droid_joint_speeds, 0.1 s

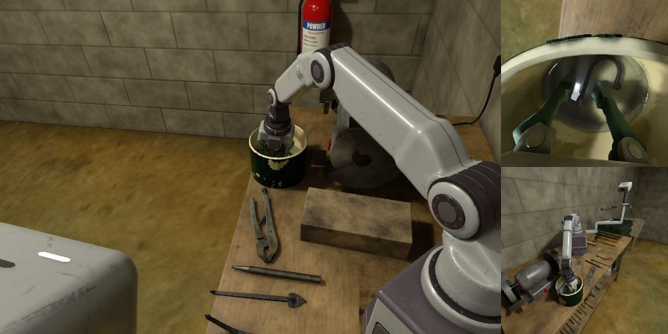R joints 8 76 60 4 38 -147, 553 -67 26, 12 3 -99, -69 -71 -10, 29. Camera -63 363 698, 64 -37 -68, -55 -83 -6

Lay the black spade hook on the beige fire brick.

[0.00, 0.02, -0.03, 0.00, 0.01, 0.00, 0.71]
